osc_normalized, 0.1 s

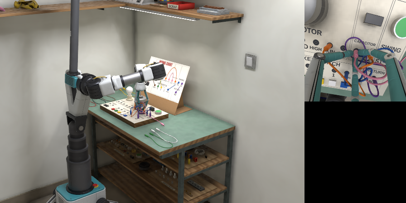R 496 -45 884, 0 0 -100, -30 -95 0, 10, tips 0 -11 200, 12 7 200, -8 4 200. Base. Camera -1109 -2290 1935, 57 75 -34, 79 -61 0

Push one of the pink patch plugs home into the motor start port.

[0.000, 0.000, 0.000, 0.000, 0.000, 0.000, 1.00, 0.000, 0.020, -0.005, -0.023, -0.013, -0.008, 0.014, -0.003, -0.007, 0.000, 0.000, 0.000]
